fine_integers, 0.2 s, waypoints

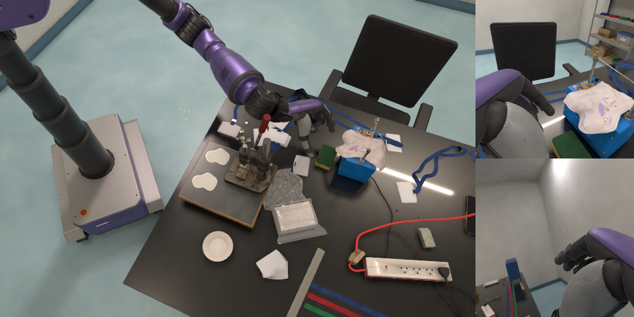R 632 -16 494, 24 84 -48, 90 -1 43, 168, tips 26 -19 216, 37 182 218, 7 183 219, -22 184 213, -49 181 180. L 620 993 104, 54 32 -78, 50 -86 0, 86, tips 26 -5 218, 26 -158 220, 11 -76 130, -17 -70 115, -38 -68 104. Camera 1115 429 1169, -45 18 -88, 38 93 0
63182,-1615,49406,-14971,-18923,-13206,16800,2618,-1851,21619,3687,18236,21831,695,18312,21928,-2192,18382,21281,-4910,18073,18003,62048,99259,10379,-27116,-7303,-9614,8558,2611,-508,21808,2641,-15786,21975,1056,-7586,12988,-1692,-7016,11528,-3757,-6839,10432

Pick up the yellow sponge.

63232,-1580,49376,-14967,-18933,-13206,16800,2613,-1849,21619,3689,18233,21832,691,18310,21930,-2195,18379,21282,-4912,18070,18005,63593,100186,8298,-27106,-7315,-9604,8568,2616,-504,21811,2642,-15799,21974,1057,-7584,13066,-1700,-7018,11524,-3699,-6766,10447
